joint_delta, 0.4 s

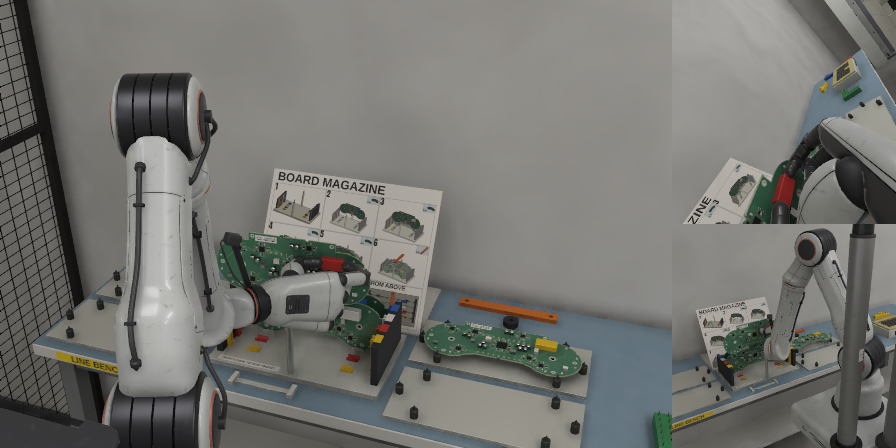R joints -21 23 140 83 -84 96, 634 5 215, 98 7 -17, 6 -100 -5, 20, tips 22 38 154, 24 94 156, 9 64 89, -14 61 80, -31 59 72. Torso joints 557. Base. Camera -508 -430 920, 83 31 -45, 35 -94 -1

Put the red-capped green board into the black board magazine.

R508595465541427565485t503514495i502487495m500500500r500500500l501500501 B500500500
